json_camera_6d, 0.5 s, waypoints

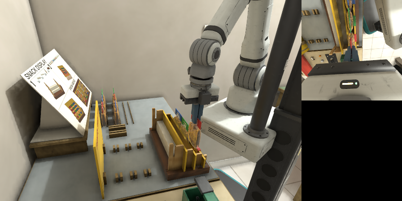R 153 63 629, 0 90 44, 97 -10 21, 2. Base. Camera 537, 0 -89 -45
{"arm": {"position": [0.153, 0.063, 0.629], "rotation": [-0.229, -0.433, 0.872, 0.973, -0.100, 0.206], "gripper": 0.002}, "base": [0.000, 0.000, 0.000]}

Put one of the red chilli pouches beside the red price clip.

{"arm": {"position": [0.153, 0.107, 0.651], "rotation": [-0.229, -0.433, 0.872, 0.973, -0.101, 0.206], "gripper": 0.000}, "base": [0.000, 0.000, 0.000]}
